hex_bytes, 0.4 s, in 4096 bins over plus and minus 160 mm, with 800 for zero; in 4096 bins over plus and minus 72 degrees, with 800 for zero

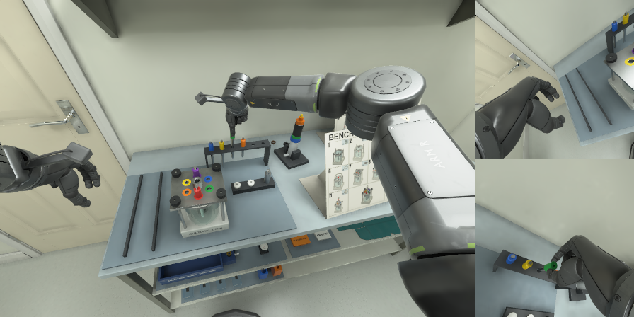R -16 400 576, 1 100 0, -4 0 100, 4, tips 15 32 124, 16 58 125, 6 44 69, -10 41 61, -21 39 55. L -335 349 259, -1 100 0, 30 0 -96, 40, tips 15 -19 124, 24 -74 126, 6 -74 125, -10 -40 66, -21 -39 59. Base. Head -13 41. Camera 1404, 1 68 73, 100 -1 0

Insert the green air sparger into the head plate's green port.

82875B398800800800FFF8008008008008008008018047CF8027FE7D97FE80D7E8800800800800800800962800800800800800800800800800800800800800800800800800800800800
